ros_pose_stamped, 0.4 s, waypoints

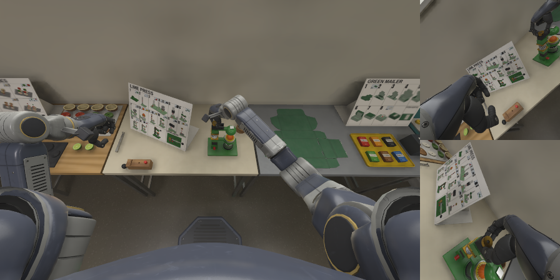R 580 -27 243, 0 0 -100, 91 41 0, 20, tips 15 29 124, 24 66 125, 6 64 124, -10 40 59, -21 40 53. L 401 358 383, 0 0 -100, -98 17 0, 12, tips 17 -28 106, 17 -66 108, 6 -43 74, -10 -41 66, -22 -39 60. Base. Head 0 58. Camera 102 1 847, 53 0 -85, 0 -100 0
right_pose: {position: {x: 0.5799, y: -0.0269, z: 0.2427}, orientation: {x: -0.544, y: -0.839, z: 0.001, w: 0.001}}
right_gripper: {position: 0.0202}
right_thumb: {thumb_x: 0.0147, thumb_y: 0.0295, thumb_z: 0.1240}
right_index: {index_x: 0.0241, index_y: 0.0655, index_z: 0.1250}
right_middle: {middle_x: 0.0063, middle_y: 0.0638, middle_z: 0.1243}
right_ring: {ring_x: -0.0095, ring_y: 0.0402, ring_z: 0.0585}
right_little: {little_x: -0.0212, little_y: 0.0401, little_z: 0.0531}
left_pose: {position: {x: 0.4009, y: 0.3577, z: 0.3826}, orientation: {x: 0.643, y: -0.766, z: 0.000, w: 0.003}}
left_gripper: {position: 0.0119}
left_thumb: {thumb_x: 0.0174, thumb_y: -0.0278, thumb_z: 0.1062}
left_index: {index_x: 0.0173, index_y: -0.0659, index_z: 0.1081}
left_middle: {middle_x: 0.0061, middle_y: -0.0435, middle_z: 0.0738}
left_ring: {ring_x: -0.0099, ring_y: -0.0405, ring_z: 0.0659}
left_little: {little_x: -0.0215, little_y: -0.0390, little_z: 0.0597}
base: {forward: 0.0000, left: 0.0000, turn_left: 0.000}
head: {pan: 0.001, tilt: 1.011}

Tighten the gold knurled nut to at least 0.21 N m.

right_pose: {position: {x: 0.5815, y: -0.0280, z: 0.2430}, orientation: {x: -0.844, y: -0.537, z: 0.004, w: 0.001}}
right_gripper: {position: 0.0054}
right_thumb: {thumb_x: 0.0175, thumb_y: 0.0404, thumb_z: 0.1210}
right_index: {index_x: 0.0231, index_y: 0.0595, index_z: 0.1240}
right_middle: {middle_x: 0.0064, middle_y: 0.0618, middle_z: 0.1233}
right_ring: {ring_x: -0.0104, ring_y: 0.0409, ring_z: 0.0572}
right_little: {little_x: -0.0215, little_y: 0.0416, little_z: 0.0515}
left_pose: {position: {x: 0.4013, y: 0.3583, z: 0.3823}, orientation: {x: 0.643, y: -0.766, z: 0.000, w: 0.003}}
left_gripper: {position: 0.0121}
left_thumb: {thumb_x: 0.0174, thumb_y: -0.0280, thumb_z: 0.1062}
left_index: {index_x: 0.0173, index_y: -0.0661, index_z: 0.1080}
left_middle: {middle_x: 0.0058, middle_y: -0.0437, middle_z: 0.0736}
left_little: {little_x: -0.0217, little_y: -0.0390, little_z: 0.0594}
base: {forward: 0.0001, left: 0.0000, turn_left: 0.000}
